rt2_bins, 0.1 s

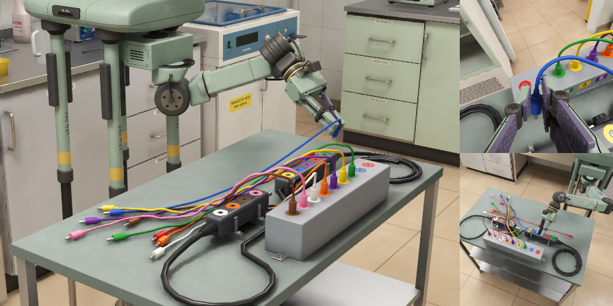R 882 -183 1030, 79 -15 -59, -31 -93 -18, 14. Base. Camera 1705 -1760 1576, -55 77 -33, 81 59 1

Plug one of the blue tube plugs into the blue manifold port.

0 136 124 127 123 118 136 254 128 128 128
